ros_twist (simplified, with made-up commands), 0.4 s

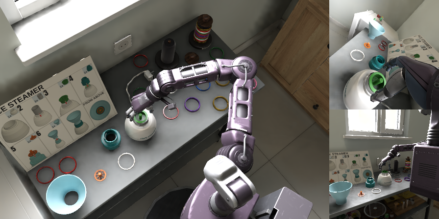R 439 -188 136, 0 3 -100, 58 81 2, 70, tips 13 -2 105, 19 80 106, 5 81 105, -8 34 53, -18 34 48. Base. Camera 167 222 1306, 16 -37 -91, -84 -53 7

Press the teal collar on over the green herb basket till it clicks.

twist: {linear: {x: 0.066, y: 0.116, z: 0.037}, angular: {x: -0.02, y: 0.00, z: -0.36}}
gripper: {position: 0.070}
thumb: {thumb_x: 0.000, thumb_y: 0.000, thumb_z: 0.000}
index: {index_x: 0.000, index_y: 0.000, index_z: 0.000}
middle: {middle_x: 0.000, middle_y: 0.000, middle_z: 0.000}
ring: {ring_x: 0.000, ring_y: 0.000, ring_z: 0.003}
little: {little_x: 0.002, little_y: -0.002, little_z: 0.006}
cmd_vel: {linear: {x: 0.000, y: 0.000}, angular: {z: 0.000}}
